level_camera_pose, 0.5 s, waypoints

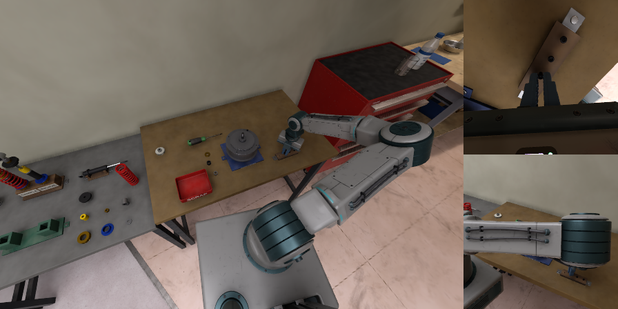R 278 766 542, -1 100 0, 84 1 -54, 7. Base. Head -12 55. Camera 797, 0 82 57, 100 0 0
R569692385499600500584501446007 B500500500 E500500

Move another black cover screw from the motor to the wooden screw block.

R569693386499600500584501446000
